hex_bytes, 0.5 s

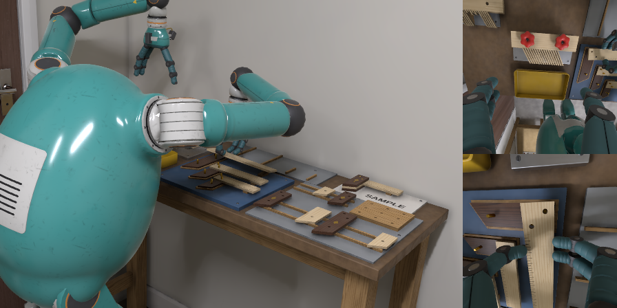R 21 614 1688, -14 98 -12, 57 18 80, 35, tips 0 -27 130, 12 25 131, -12 25 131. L -210 403 1793, 0 100 0, 79 0 -61, 126, tips 0 75 145, 12 -74 147, -12 -74 147. Base. Camera 640, 2 34 94, 100 -5 0

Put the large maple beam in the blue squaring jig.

8037D77D55C0790899D62800800800800800800800800800800800800800800800000800800800800800800800800800800800800
